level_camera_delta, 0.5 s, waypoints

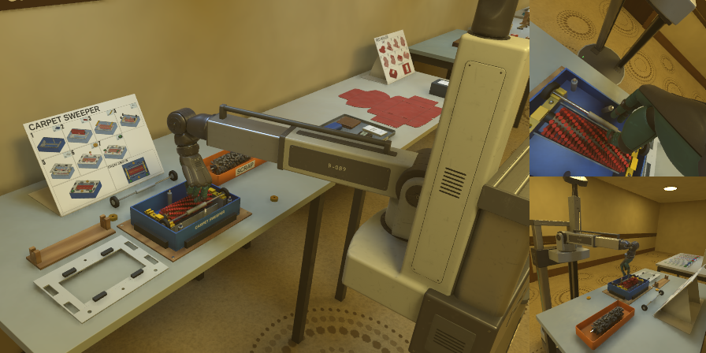R -149 798 1334, -24 95 21, 70 31 -64, 21, tips 15 30 122, 23 65 123, 6 65 123, -8 31 78, -18 32 70. Base. Camera 912, 4 48 88, 100 -8 0

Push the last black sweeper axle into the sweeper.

R460498541492575499502t500499500i500501500m500501500r500500499l500500501 B500500500
